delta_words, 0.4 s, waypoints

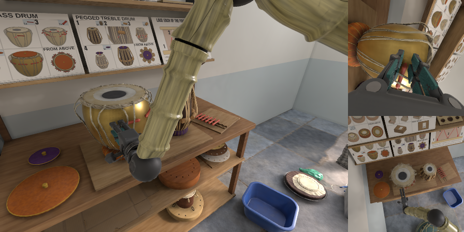R -203 341 557, -56 -1 83, 1 -100 0, 22. Base. Camera 581, 0 46 89, 100 -1 0

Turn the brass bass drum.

R right 25 up 6 near 48 tipnear 2 cw 3 tipleft 4 B500500500
